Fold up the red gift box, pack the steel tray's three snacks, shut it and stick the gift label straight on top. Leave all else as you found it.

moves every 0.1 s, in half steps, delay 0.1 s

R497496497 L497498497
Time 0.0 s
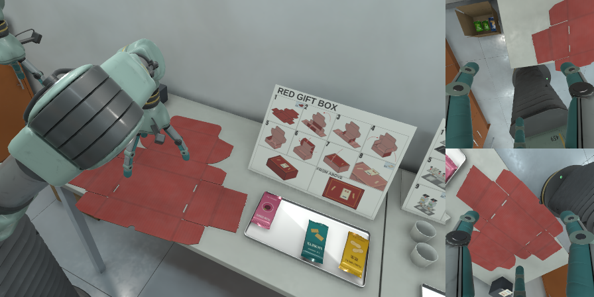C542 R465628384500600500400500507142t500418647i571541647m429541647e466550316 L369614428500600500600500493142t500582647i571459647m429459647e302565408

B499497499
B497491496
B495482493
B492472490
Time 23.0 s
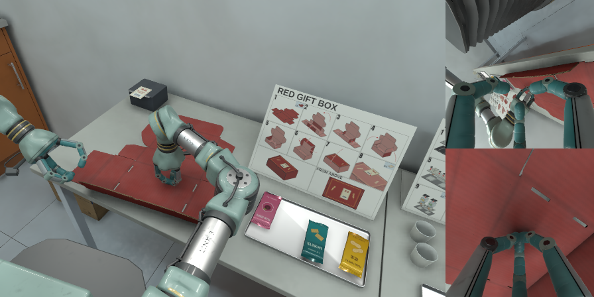C542 R470682409500600501470501405000t500494646i505502646m495502646e516627355 L412652386571567479440573533036t500526632i522487633m477487633e311636370

Lt500527515i524486515m476486515
Lt500540513i538478513m462478513
Lt500540506i535480506m465480506
Lt500529499i526485499m475485499
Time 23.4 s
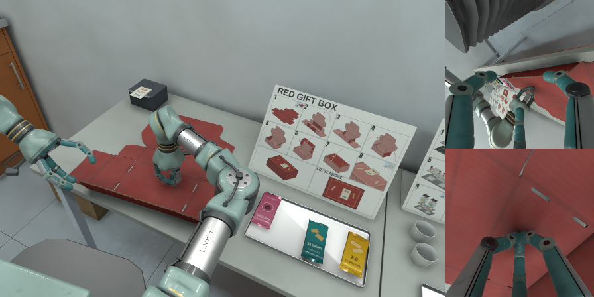C542 R470682409500600501470501405000t500494646i505502646m495502646e516627355 L412652386571567479440573533105t500560648i553470649m447470649e311637370

Rt500529477i464480463m536480463
Ri464481463
Rt500528477m536481463
L502500499t500492501i495503500m505503500
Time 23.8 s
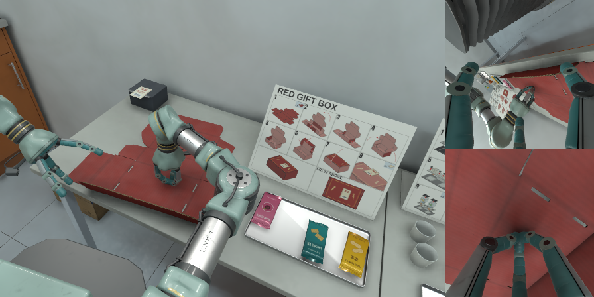C542 R470682409500600501470501405000t500494645i505502646m495502646e516627355 L412652386571567479441573533142t500581646i571459647m430459647e311637370

Rt500529478 L502504499t500485500i489506500m510506500
Ri464481464m536481464 L502508499t500488500m509506500
L500510500t500493499i492505499m509505499
L500510500t500496499i491505499m509505499
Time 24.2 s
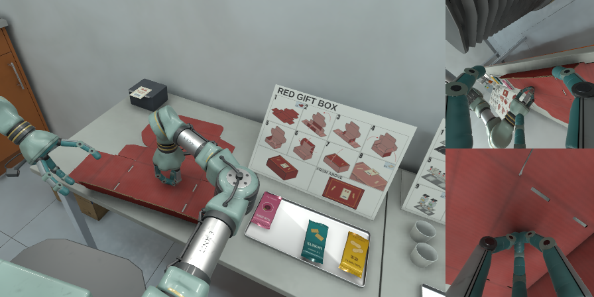C542 R470682409500600501470501404000t500493645i505502645m495502645e516627355 L412653386571567479441573533122t500568647i561465647m440465647e310637370

Ri463480464m537480464 L500512500t500496500i491506500m509505500
L502512499498502501500t500495500i490506500m510506500
L502512499t500493500i489506500m511506500
Rt500530478 L502510501t500492500i490506500m510506500
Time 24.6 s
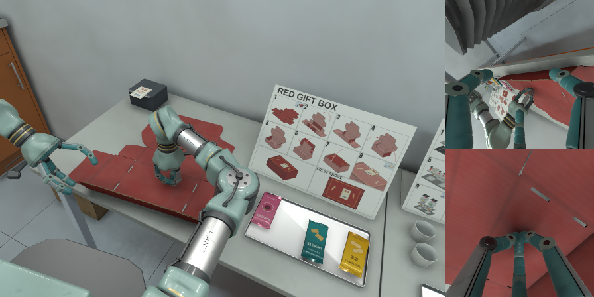C542 R470682409500600501470501404000t500493645i505501645m495502645e516627355 L411655386571567478441574533101t500562647i549472647m452472647e310638370

L500510500t500492500i490506500m510506500
L500510500t500492500i490506500m510506500
L500510500t500492500i490506500m510506500
L502510501t500492500i490506500m510506500
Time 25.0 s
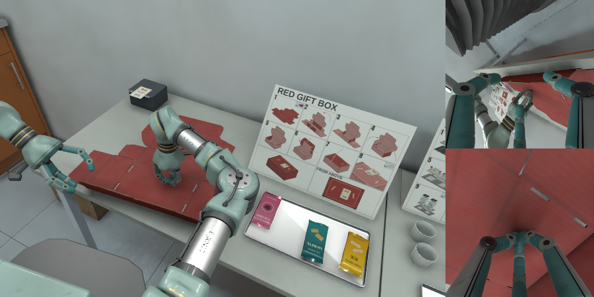C542 R470682409500600501470501404000t500493645i505501646m495502646e516627355 L411657386571567478441574533075t500552646i537479647m464479647e310639369

L501510502t500488500i489506500m511506500
L500510500500502500500t500488500i489506500m511506500
L500510500t500488500i491505500m505503500
L502510499t500488500i495503500m505503500
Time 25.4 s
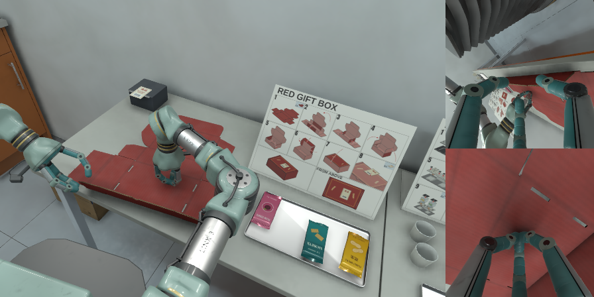C542 R470682409500600501470501404000t500493645i505501646m495502646e516627355 L411659386571567477441574533047t500538647i525486647m476486647e310640369

L502510499t500488500i497502500
L500510500t500496499i493504498m507504498
L500512500t500499500i499501500m501501500
L500512500t500496499i495503498m505503498
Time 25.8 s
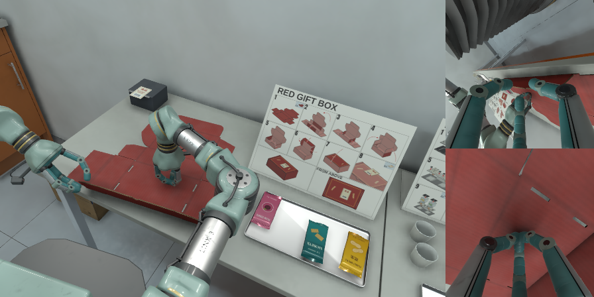C542 R470682409500600501470501404000t500493645i505501646m495502646e516627355 L411661386571567477441574533030t500527646i518490646m481489646e309640369

L502510499t500484494i484509491m516510491
L502510499500502500500t500497501i502499501m498499501
L500510500t500503502
L500510500t500506503
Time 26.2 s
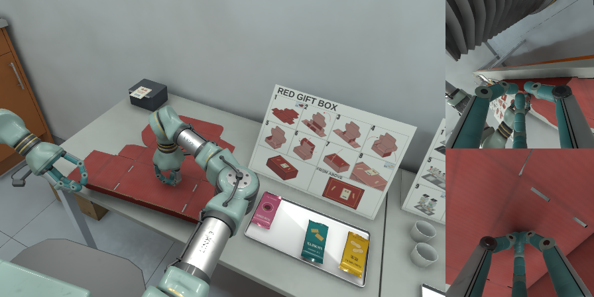C542 R470682409500600501470501404000t500493645i505501646m495502646e516627355 L411664386571567477441574534017t500519645i513493644m487493644e309641368

L500510500
L502512499
L502512499
L500510500
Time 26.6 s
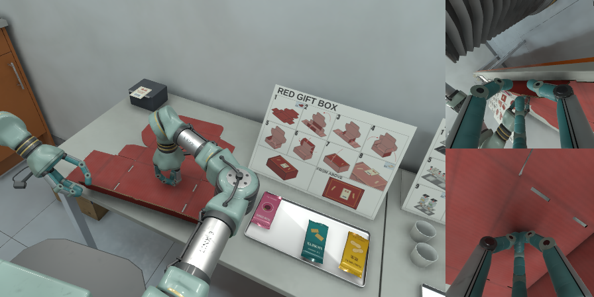C542 R470682409500600501470501404000t500493645i505501646m495502646e516627355 L410666386571567476442574534030t500523647i519489647m480489647e309642368

L501510502
L501510502500502500500
L502510499
L502508499
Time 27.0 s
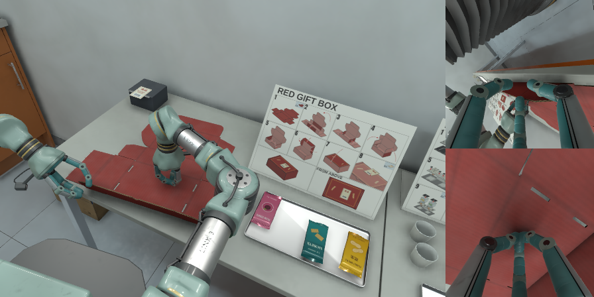C542 R470682409500600501470501404000t500493645i505501646m495502646e516627355 L410668386571567476442574534030t500523647i519489647m480489647e309643367

hold
L502500506
L500492521
L502484539
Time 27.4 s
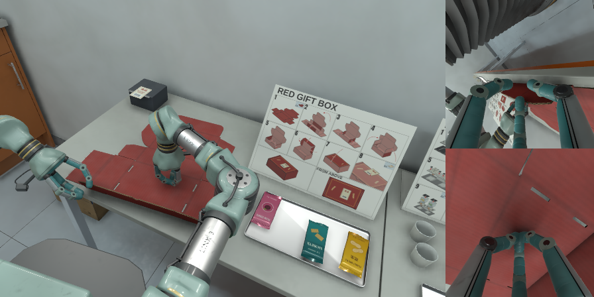C542 R470682409500600501470501404000t500493645i505501646m495502646e516627355 L410669387571567476442574534030t500523647i520489647m480488647e309643367

L512476559
L528472565m499501500
L543472560
L556474546
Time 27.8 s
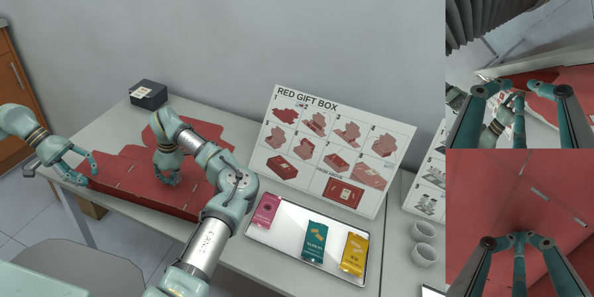C542 R470682409500600501470501404000t500493645i505501646m495502646e516627355 L412666396571567476442574534030t500523647i520489647m480488647e314643372

L568478530
L575482513
L577488491t500498500
L569492479
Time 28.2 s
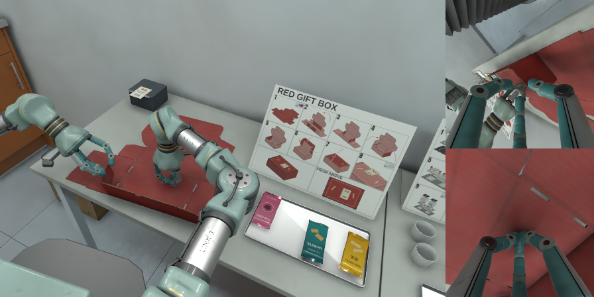C542 R470682409500600501470501404000t500493645i505501646m495502646e516627355 L425661402570567475442574534031t500525647i520489647m480489647e325642381

L544496480t500497499
hold
Lt500498499
hold
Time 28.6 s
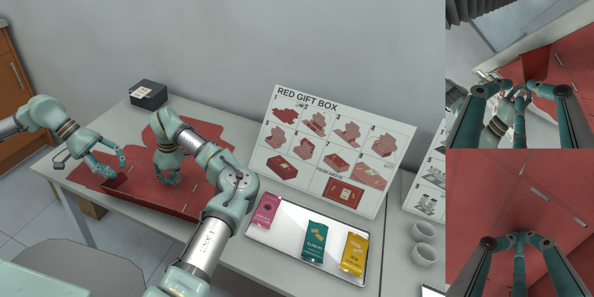C542 R470682409500600501470501404000t500493645i505501646m495502646e516627355 L432661399570567476442574534029t500522646i520489647m480489647e331642384

L502498499
L508500493
L523504474
L535510458
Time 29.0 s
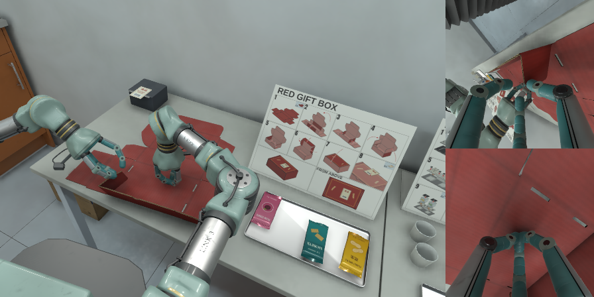C542 R470682409500600501470501404000t500493645i505501646m495502646e516627355 L432661399571567476442574534029t500522646i520489647m480489647e331643384

L534512448t500500501
L525514451
L516516455t500501500
L504512474
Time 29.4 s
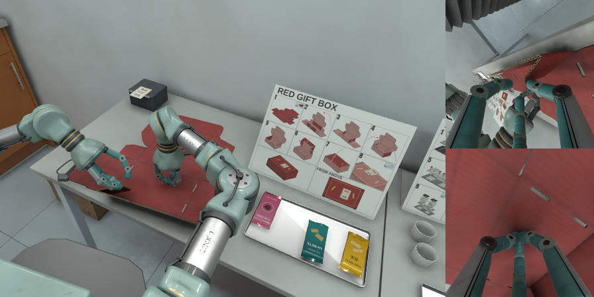C542 R470682409500600501470501404000t500493645i505501646m495502646e516627355 L438663390570567476442574534029t500522647i520489647m480489647e333645384

L493492517
L473476556
L447472573
L424482559
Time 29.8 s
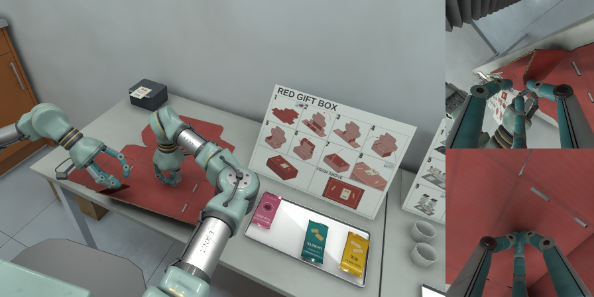C542 R470682409500600501470501404000t500493645i505501646m495502646e516627355 L435662394570567476442574534030t500523646i520489647m480489647e332645384

L406498533
L406510501499498502500
L429516459497488503500
L456518426495480504500
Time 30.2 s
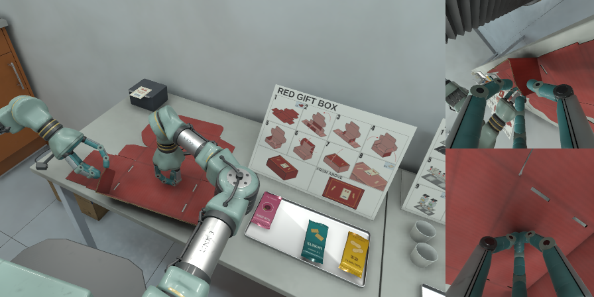C542 R470682409500600501470501404000t500493645i505501646m495502646e516627355 L418662399570567476441574533030t500523646i520489647m480489647e321642378

L476518409493474504500e432498443
L495518414492472502500
L533522438492472502500
L568524462490474501500
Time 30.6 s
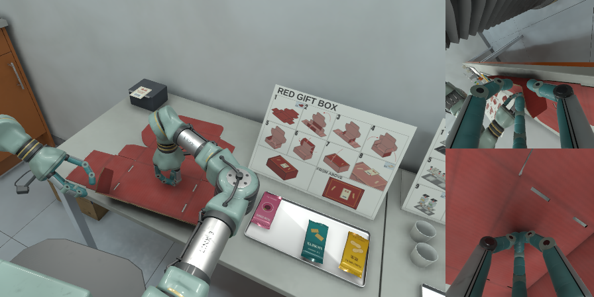C542 R470682409500600501470501404000t500493645i505501645m495502646e516627355 L414666384572568486435574520030t500523646i520489647m480489647e309642368

L593522484489474499500
L592514499491476499500
L566494517496484499500
L537474533
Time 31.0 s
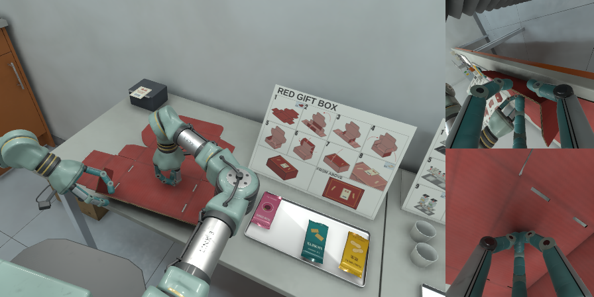C542 R470682409500600501470501404000t500493645i505501646m495502646e516627355 L430669381574567493433574505030t500523646i520489647m480489647e318647374

L519470540
L514476540
L514484540
L510492526t500499500
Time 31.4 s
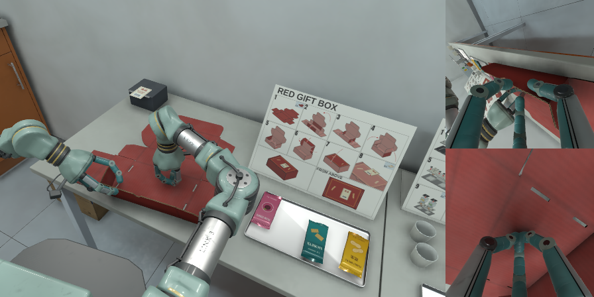C542 R470682409500600501470501404000t500493645i505501646m495502646e516627355 L433665387574567494433574504030t500524647i520489647m480489647e324646379

L501500496
L478502475
L433492485499498498500
L396478515499496496500
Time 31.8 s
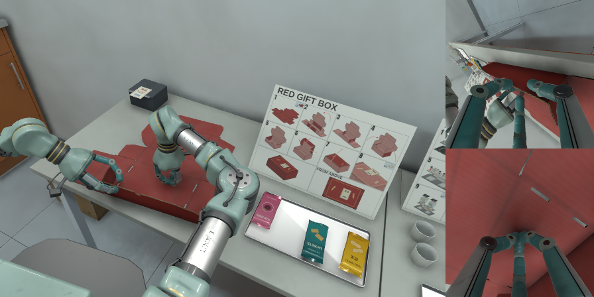C542 R470682409500600501470501404000t500493645i505501646m495502646e516627355 L432665388574567495433575504030t500523647i520489647m480489647e323646379

L383476548501494496500
L402482576501496496500
L442500605501496496500e486490490
L478512628498496494500
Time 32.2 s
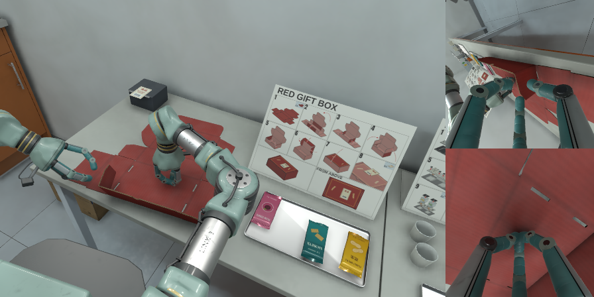C542 R470682409500600501470501404000t500493645i505501645m495502645e516627355 L412661398576564497436576502030t500523647i520489647m480489647e308642367

L501522640498496494500
L511528639501496496500
L525534635501494496500
L537540629501494496500
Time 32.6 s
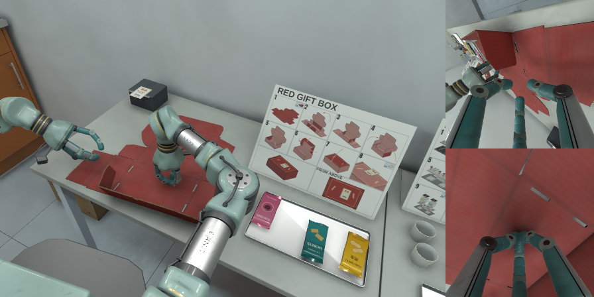C542 R470682409500600501470501404000t500493645i505501646m495502646e516627355 L411666423579561498439579501030t500523647i520489647m480489647e315644373

L544540616
L543538600501496498500
L534528577501496498500
L524520551
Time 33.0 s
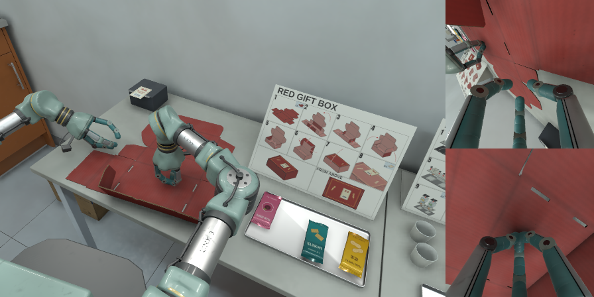C542 R470682409500600501470501404000t500493645i505501646m495502646e516627355 L418673444581559500441581499030t500523647i520489647m480489647e332646384

L513508528
hold
L502500501
hold
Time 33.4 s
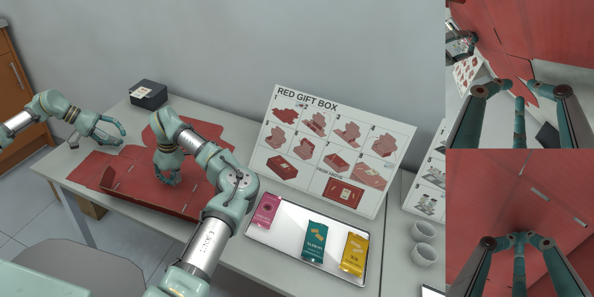C542 R470682409500600501470501404000t500493645i505501646m495502646e516627355 L420674449581559501441581499030t500523647i520489647m480489647e339647387

hold
L504508499500498500500
L504518499
L504526499502498501500
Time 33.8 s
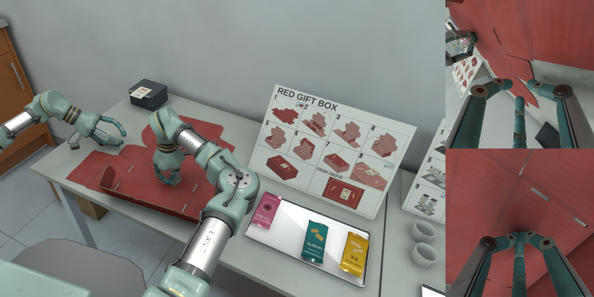C542 R470682409500600501470501404000t500493645i505501646m495502646e516627355 L420675449581559501441581498030t500523647i520489647m480489647e339647387

L506524498
L511516496
L517506495
L522502491
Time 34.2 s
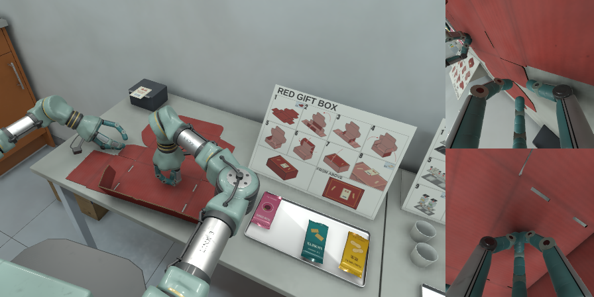C542 R470682409500600501470501404000t500493645i505501646m495502646e516627355 L421679449581559503441581499029t500521646i520489647m480489647e339649386

L524502490t500502501
L522496491t500502501
L522490491497500497500t500502501
L519488492498500488500
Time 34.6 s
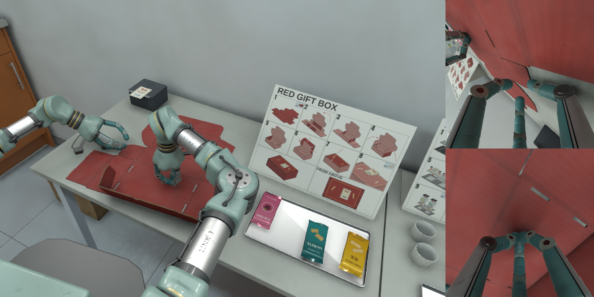C542 R470682409500600501470501405000t500493645i505501646m495502645e516627355 L422679449580560504440580499030t500524647i520489647m480489647e339649386

L514486492498502480500
L510486491498502473500
L510484491498502471500t500494499
L514480490497502478500t500491498
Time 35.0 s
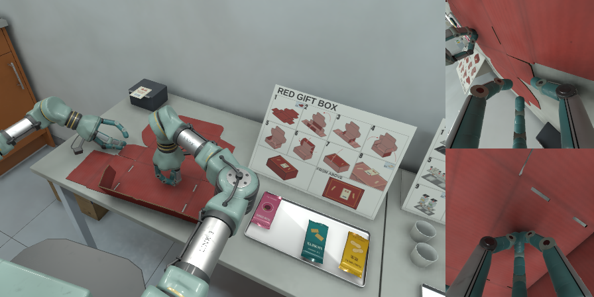C542 R470682409500600501470501405000t500493645i505501646m495502646e516627355 L422676449586551504449586499034t500530648i520489647m480489647e338651385

L520476490t500490498
L526470488t500490498
L531470486t500493498
L536472487498502501500
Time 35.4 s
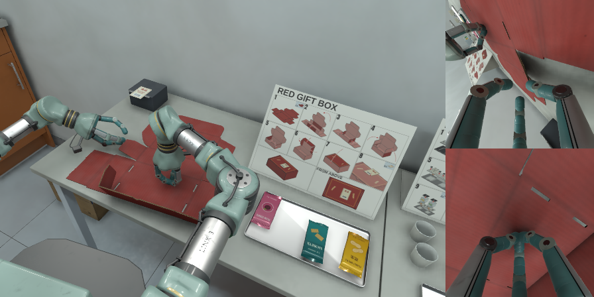C542 R470682409500600501470501405000t500493645i505501646m495502646e516627355 L423671448589546503454589499027t500518645i520489647m480489647e337652385

L538474486498500507500t500503502
L543472485498500515500t500506504
L551472482500500519500t500509505
L563476481499502523500t500511505
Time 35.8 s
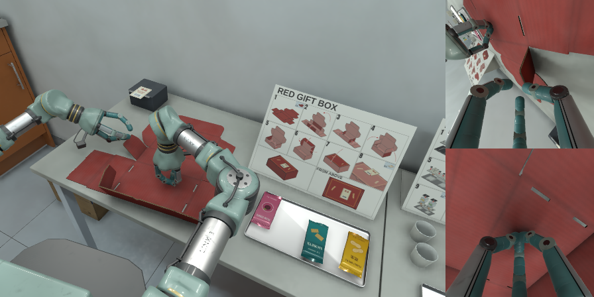C542 R470682409500600501470501405000t500493645i505501646m495502646e516627355 L429666446586551503449586499023t500513643i520489647m480489647e339649386

L571482478497500526500t500513505
L576494477498500528500t500515505
L580508475499500530500t500516505
L580526475498500528500t500517505
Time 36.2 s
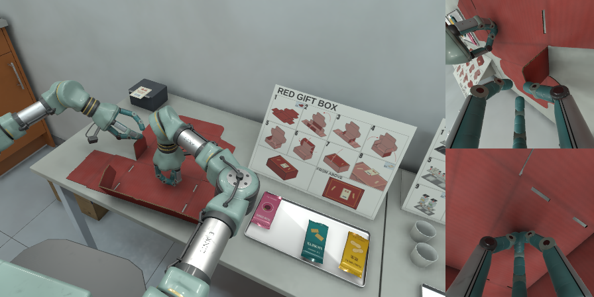C542 R470682409500600501470501405000t500493645i505501646m495502646e516627355 L441662442577563503437577498025t500516644i520489647m480489647e347640391

L575538477499500525500t500518505
L561548481501500523500
L553542482501500518500t500504501
L538544486500500513500t500499500
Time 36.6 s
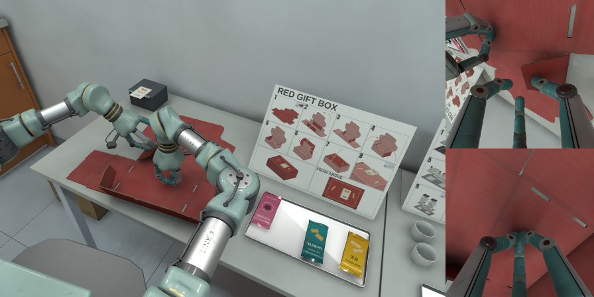C542 R470682409500600501470501405000t500493645i505501646m495502646e516627355 L453669438566575502425566498036t500532649i520489647m480489647e359637394

L522536491t500497500
L496500501t500496499
L474460510t500495499
L446438521t500495499
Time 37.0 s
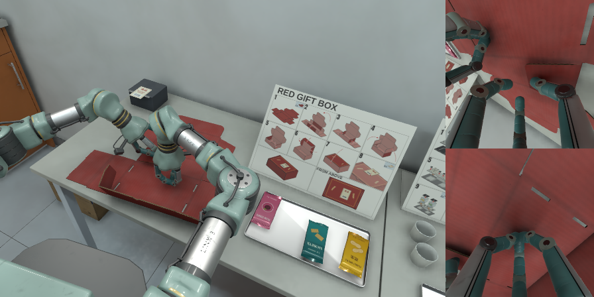C542 R470682409500600501470501404000t500493645i505501646m495502646e516627355 L456673437563577502423563498034t500529648i520489647m480489647e364638394

L427440520t500496499
L404444508499504498500t500497499
L390442488498510494500
L373454476496518489500
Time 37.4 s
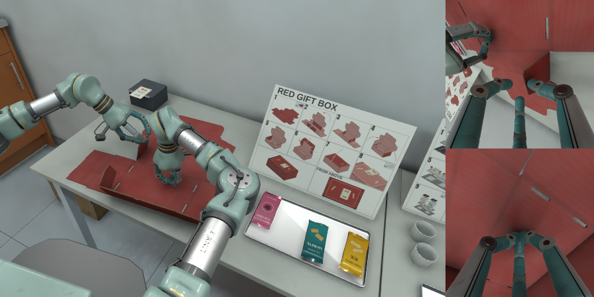C542 R470682409500600501470501405000t500493645i505501646m495502646e516627355 L442662440564577501423564499030t500524647i520489647m480489647e355632393

L368470471495524485500
L362492473495526483500
L363504475497528482500
L366526480497528482500
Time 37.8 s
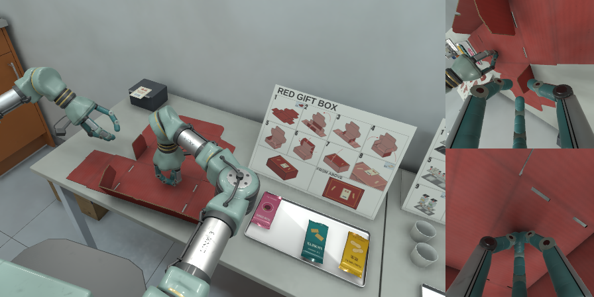C542 R470682409500600501470501405000t500493645i505501646m495502646e516627355 L417657434571570490430571508030t500523647i520489647m480489647e336631387

L374544484496526480500
L392562489497522482500
L414570493498518486500
L450566494500512492500
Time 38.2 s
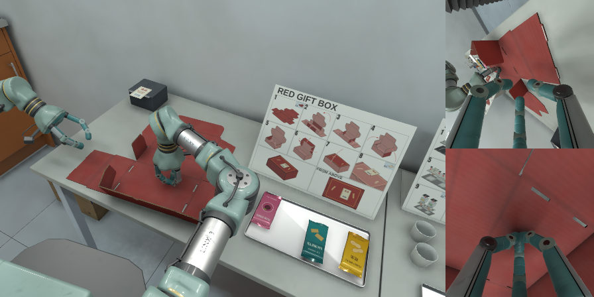C542 R470682409500600501470501405000t500493645i505501646m495502646e516627355 L394665431576561478441579517030t500523647i520489647m480489647e323636380

L478554496
L497532497
hold
hold
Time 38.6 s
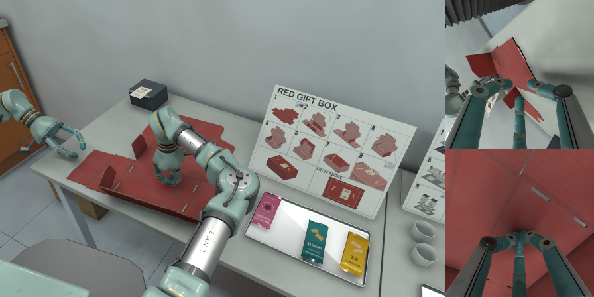C542 R470682409500600501470501405000t500493645i505501646m495502646e516627355 L390674431577559475444581519030t500523647i520489647m480489647e322641379

hold
L504508499500500500500
L506518500
L508526500
L508526500500502500500
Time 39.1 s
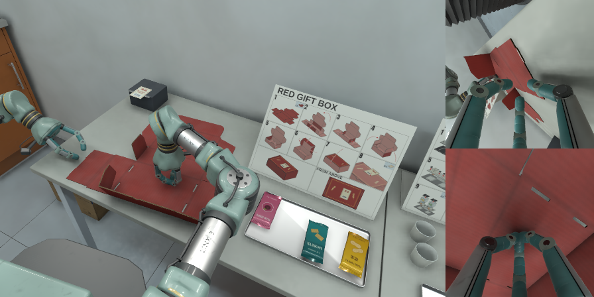C542 R470682409500600501470501405000t500493645i505501646m495502646e516627355 L390676430577559475444581519030t500523647i520489647m480489647e322641379

L513516496
L519506494
L525502492
L525502492
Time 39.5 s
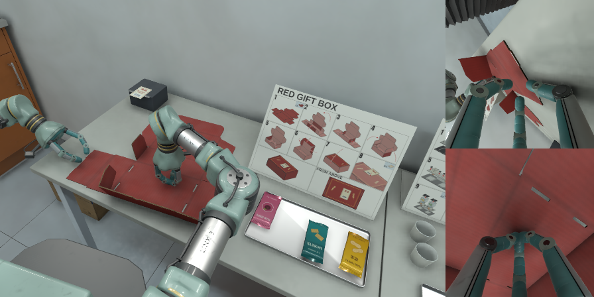C542 R470682409500600501470501405000t500493645i505501646m495502646e516627355 L392679430577559474445581519029t500521646i520489647m480489647e323643379

L523496493t500503501
L520490492497500497500
L515488495494502487500
L511486496491502476500
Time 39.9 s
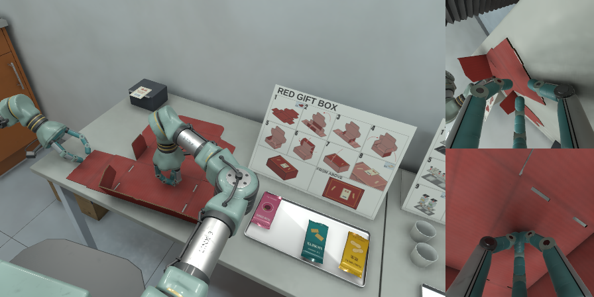C542 R470682409500600501470501405000t500493645i505501646m496502646e516627355 L393678430576560475443580519031t500525647i520489647m480489647e323643379

L510486497488502468500t500496500
L510482497490500467500t500494499
L513478494492500475500t500491498
L519472492t500489497
